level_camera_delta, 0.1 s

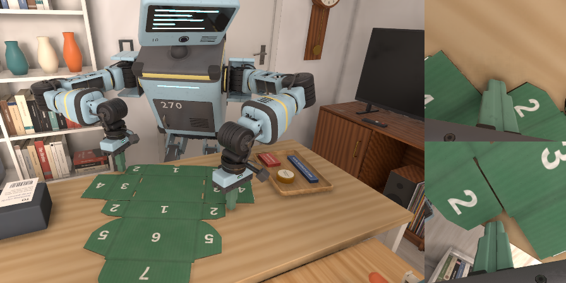R -308 480 786, 0 100 1, -32 1 -95, 0. L 61 480 595, -1 100 1, -75 0 -66, 0. Base. Camera 494, 1 43 90, 100 -2 0

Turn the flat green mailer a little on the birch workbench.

R499477504499499501501 L501477497502497503538 B500500500
